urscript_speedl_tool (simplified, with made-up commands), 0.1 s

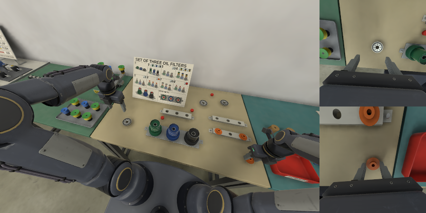R 474 596 148, 0 100 0, 99 0 -17, 40. L -241 469 381, 0 100 0, 97 0 -25, 77. Base. Camera 621, 0 77 64, 100 0 0

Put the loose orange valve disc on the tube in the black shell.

right: speedl(in_tool([0.001, 0.003, 0.006, 0.00, 0.00, 0.00]), a=5)
right: rq_move(161)
left: speedl(in_tool([0.000, 0.000, 0.000, 0.00, 0.00, 0.00]), a=5)
left: rq_move(77)
set_base([0.000, 0.000, 0.00])
